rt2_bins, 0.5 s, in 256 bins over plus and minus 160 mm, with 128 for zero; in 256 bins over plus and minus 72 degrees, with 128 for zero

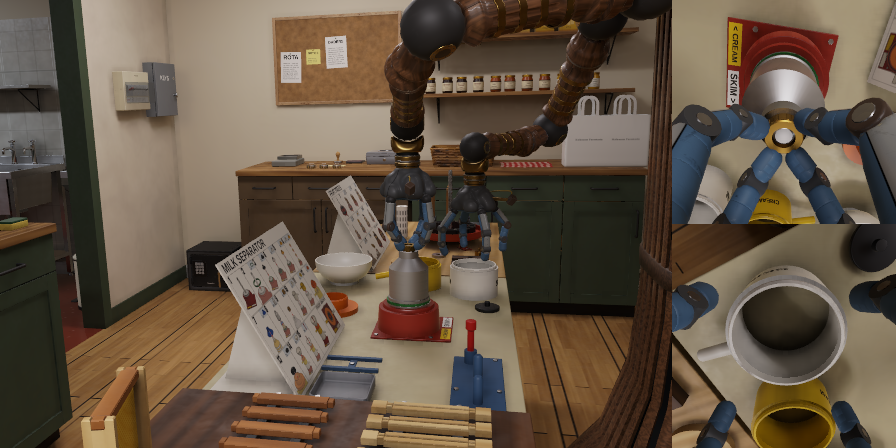R 401 -209 914, 0 0 -100, 93 35 0, 147, tips 0 -83 179, 83 0 179, 0 84 179, -83 0 179. L 551 102 995, 0 1 -100, 59 81 1, 27, tips 0 25 178, 24 -7 177, -5 -21 176, -21 -5 176. Base. Camera 381 1612 1337, 22 -96 -19, -98 -22 -3

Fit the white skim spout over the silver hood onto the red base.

0 128 129 128 128 128 128 62 128 128 128 128 128 128 128 128 128 128 128 128 127 128 128 128 128 116 255 128 125 126 132 122 132 120 124 132 123 141 132 128 128 128
